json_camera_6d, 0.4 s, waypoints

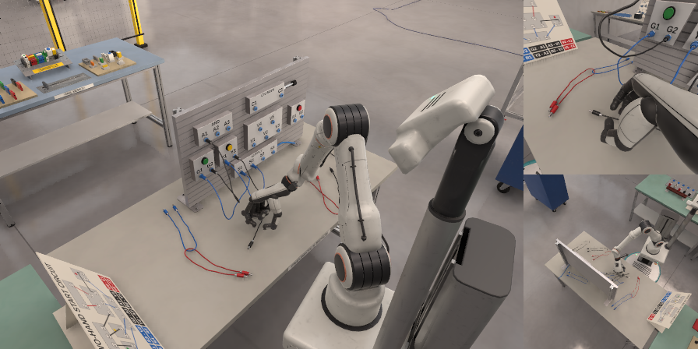R -8 203 1413, -14 97 17, -94 -19 28, 10, tips 24 44 155, 25 90 156, 9 62 105, -14 57 94, -30 55 84. Base. Camera 1093, 1 -78 -63
{"arm": {"position": [-0.008, 0.203, 1.413], "rotation": [-0.310, 0.122, -0.943, -0.940, -0.190, 0.284], "gripper": 0.010, "thumb": [0.024, 0.044, 0.155], "index": [0.025, 0.090, 0.156], "middle": [0.009, 0.062, 0.105], "ring": [-0.014, 0.057, 0.094], "little": [-0.030, 0.055, 0.084]}, "base": [0.000, 0.000, 0.000]}

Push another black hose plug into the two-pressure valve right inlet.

{"arm": {"position": [-0.021, 0.208, 1.419], "rotation": [-0.336, 0.048, -0.941, -0.912, -0.266, 0.312], "gripper": 0.010, "thumb": [0.024, 0.044, 0.155], "index": [0.025, 0.090, 0.156], "middle": [0.009, 0.061, 0.105], "ring": [-0.014, 0.057, 0.093], "little": [-0.030, 0.055, 0.084]}, "base": [0.000, 0.000, 0.000]}
